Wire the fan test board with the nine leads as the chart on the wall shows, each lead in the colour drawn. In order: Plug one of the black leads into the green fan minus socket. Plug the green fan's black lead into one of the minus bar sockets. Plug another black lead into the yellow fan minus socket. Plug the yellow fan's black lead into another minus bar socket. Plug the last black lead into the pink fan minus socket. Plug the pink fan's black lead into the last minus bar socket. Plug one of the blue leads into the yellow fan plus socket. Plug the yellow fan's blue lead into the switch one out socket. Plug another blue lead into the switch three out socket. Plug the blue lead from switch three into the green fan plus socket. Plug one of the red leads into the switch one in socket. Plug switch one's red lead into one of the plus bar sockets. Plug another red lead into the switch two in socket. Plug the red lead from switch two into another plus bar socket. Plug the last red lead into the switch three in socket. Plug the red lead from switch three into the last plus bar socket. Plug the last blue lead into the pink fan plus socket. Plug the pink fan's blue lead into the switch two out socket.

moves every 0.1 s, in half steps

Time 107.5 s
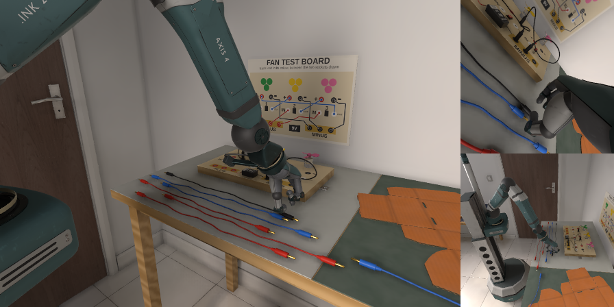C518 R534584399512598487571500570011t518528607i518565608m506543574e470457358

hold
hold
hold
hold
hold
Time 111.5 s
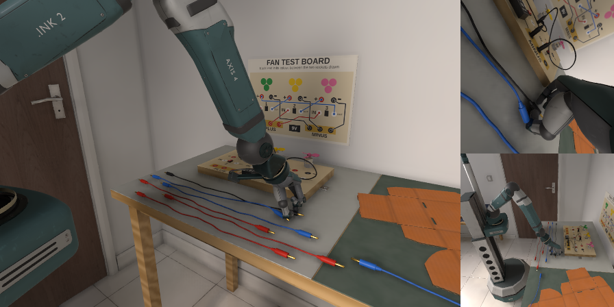C518 R539591404524595483558500581007t518531606i518563607m506543574e474464363

hold
hold
hold
Ri499500501
hold
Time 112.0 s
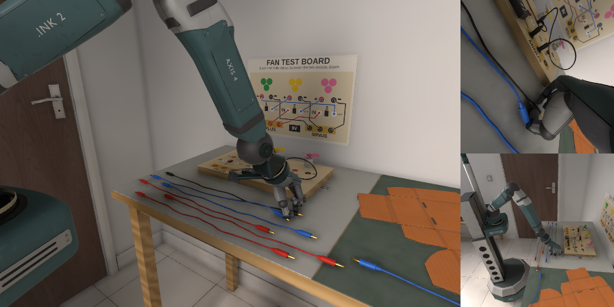C518 R539591404524595483558500581007t518531606i518563607m506543574e474464363

hold
hold
hold
hold
hold
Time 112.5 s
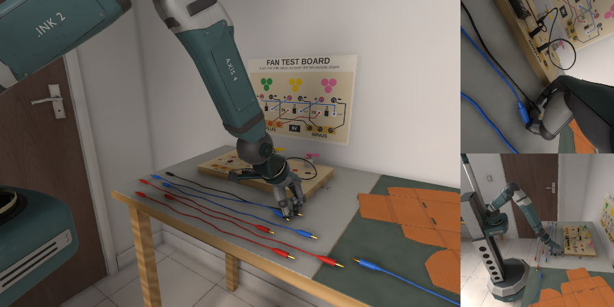C518 R539591404524595483558500581007t518531606i518563608m506543574e474464363

hold
hold
hold
hold
hold
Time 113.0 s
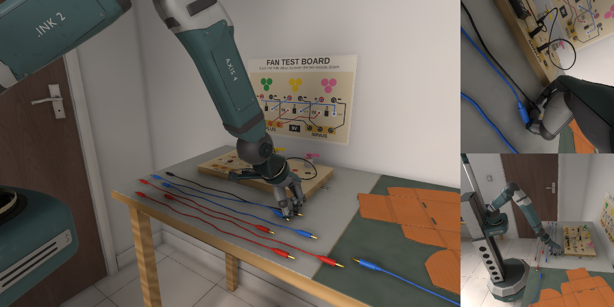C518 R539591404524595483558500581007t518531606i518563608m506543574e474464363

hold
hold
hold
Rt499500500
hold
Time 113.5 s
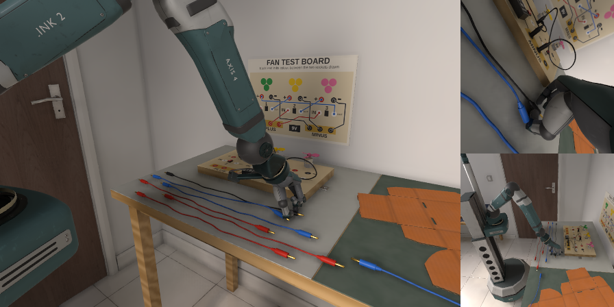C518 R539591404524595483558500581007t518531606i518563608m506543574e474464363

Ri500501500
hold
Rt501500500
hold
hold
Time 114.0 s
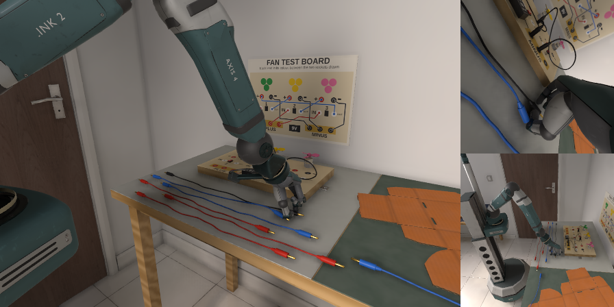C518 R539591404524595483558500581007t517531606i518563608m506543574e474464363

hold
hold
hold
Rt500505500i500496500
Ri500495500
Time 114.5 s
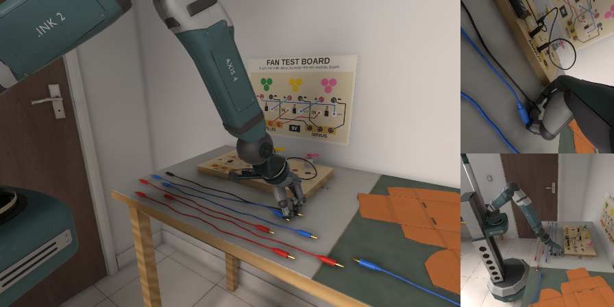C518 R539591404524595483558500581007t518531606i518563608m506543574e474464363

hold
Ri501495500
Ri501495500
Rt500499499i500498499
Rt501505496i501494496m500500497
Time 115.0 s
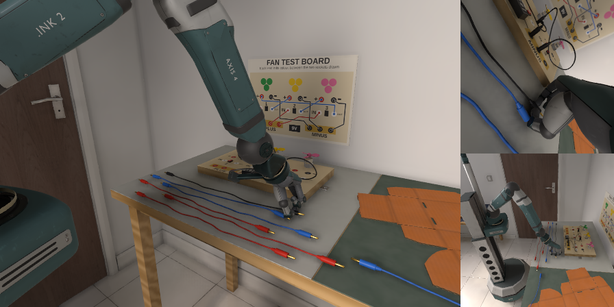C518 R539591404524595483558500581001t518535607i519557608m506543574e474464363

Rt502511493i502490493
R500496500i502491494m500500497
R500492500t500507497i501493497m500500497
R500484500t500505498i501495498m500500497
R500474500m500500497
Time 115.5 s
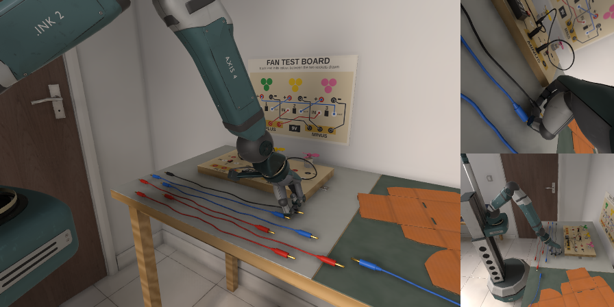C518 R539589404524595483558500581000t518536606i519557607m506543570e473463362

R500464500m500500497
R500456500t500506498i501494497m500500497
R500464500
Rm500500497
R500496500
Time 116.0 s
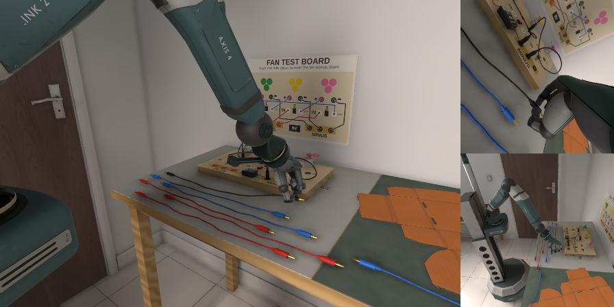C518 R539581404525595483558500581000t518536606i519557608m506544566e470458360

hold
Rm500501498
hold
hold
hold
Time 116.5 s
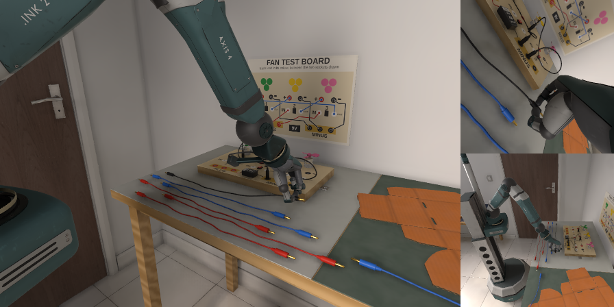C518 R539581404524595483558500581000t518536606i519557608m506544563e470458360

hold
hold
hold
hold
hold
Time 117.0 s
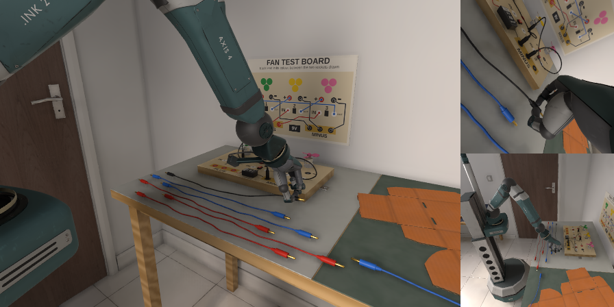C518 R539581404524595483558500581000t518536606i519557608m506545563e470458360

hold
hold
hold
hold
hold
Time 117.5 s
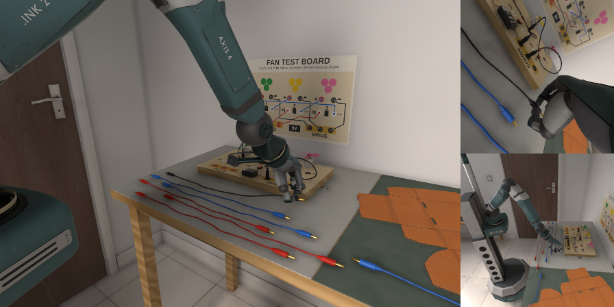C518 R539581404524595483558500581000t518536606i519557608m506545563e470458360

hold
hold
hold
hold
hold
